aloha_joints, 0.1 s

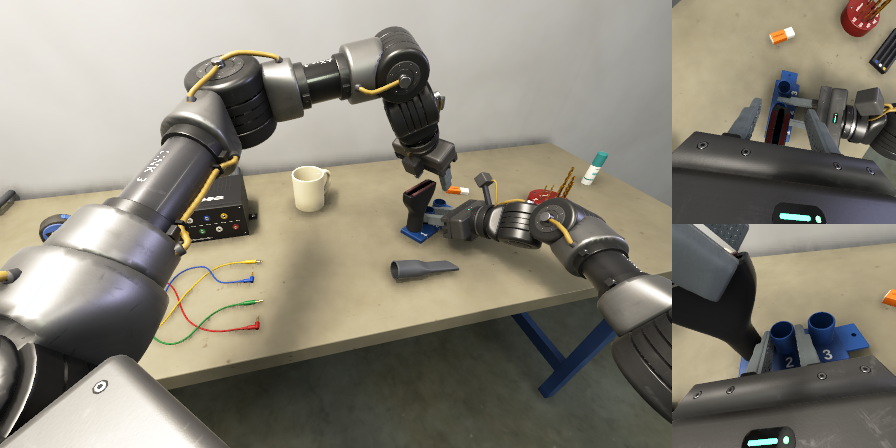R joints 77 -8 -68 30 -40 18 -131, 733 167 33, 28 87 -40, 95 -31 -1, 30. L joints 105 25 -91 78 -70 -8 -54, 720 177 137, 54 -16 -83, -28 -96 0, 61. Torso joints 613. Camera 123 46 471, 66 42 -63, 53 -85 0
[1.830, 0.444, -1.593, 1.366, -1.228, -0.148, -0.934, 0.55, 1.343, -0.142, -1.193, 0.516, -0.692, 0.317, -2.283, 0.27, 0.613]

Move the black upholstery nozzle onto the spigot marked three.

[1.835, 0.494, -1.573, 1.482, -1.263, -0.162, -0.869, 0.55, 1.346, -0.144, -1.199, 0.511, -0.693, 0.319, -2.287, 0.00, 0.613]
